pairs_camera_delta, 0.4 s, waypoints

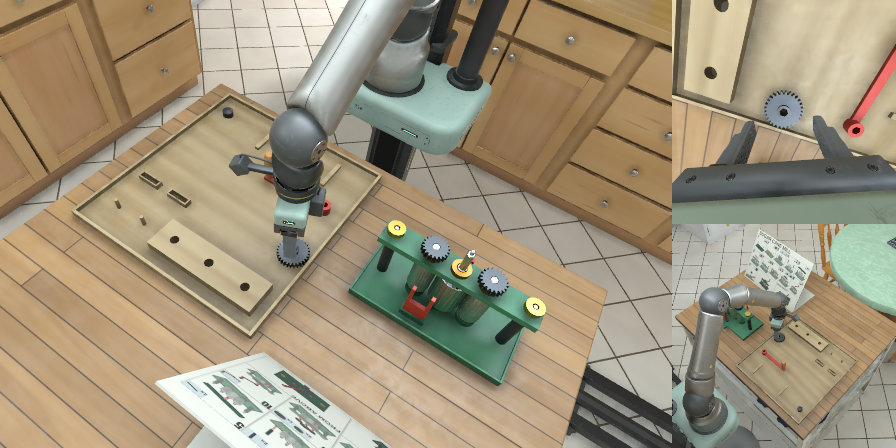R -72 15 773, -10 58 81, 13 -80 59, 69. Base. Camera 718, 10 -58 -81

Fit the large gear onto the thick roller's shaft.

position x=-2 y=+11 z=+15 rotation rx=-0.2 ry=-0.2 rz=+0.2 | base forward=+0 left=+0 turn_left=+0.0
